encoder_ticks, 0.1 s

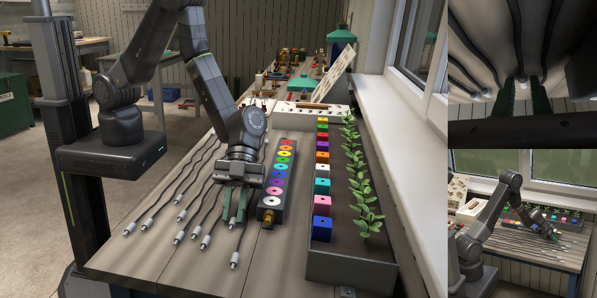R joints 23 55 93 -79 41 -48, 543 -378 866, 1 -71 -70, 100 2 0, 19. Torso joints 453. Base. Camera 678 -957 1278, -24 89 -39, 97 25 -1
2311,2672,3105,1153,2520,1506,19,453,0,0,2048

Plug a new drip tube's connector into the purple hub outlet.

2311,2672,3104,1156,2519,1510,0,453,0,0,2048
